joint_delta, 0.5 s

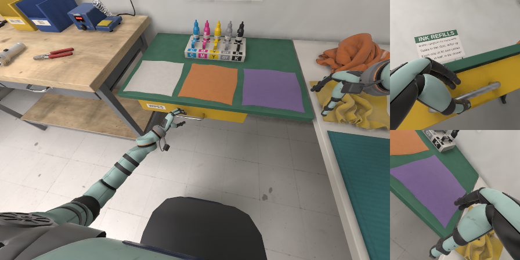R joints 122 95 -107 125 -126 65 -134, 519 -291 942, 0 0 -100, 100 0 0, 81, tips 13 -8 104, 18 86 105, 3 86 106. L joints 12 29 -17 99 -33 13 77, 538 149 736, 57 -66 -49, -65 2 -76, 31, tips 13 -17 104, 18 -61 105, 4 -61 106. Torso joints 151. Base. Head 10 46. Camera 197 14 1244, 48 12 -87, 17 -98 -4

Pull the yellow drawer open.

R500500500500500500500499t500500500i500500500m500500500 L517486502465496518487499t500499500i500500500 B500500500
